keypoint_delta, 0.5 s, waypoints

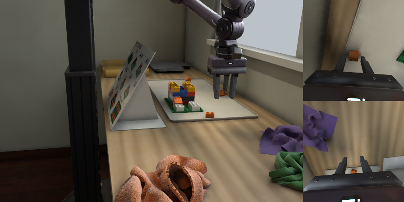R 235 258 922, 0 100 0, -99 0 -14, 40. L 332 358 1383, 0 100 0, -91 0 -40, 45. Base. Camera 394, 0 29 96, 100 -1 0

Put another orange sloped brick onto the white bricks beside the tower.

R500500500500500500500501499 L500510500537500517464500484 B500500500
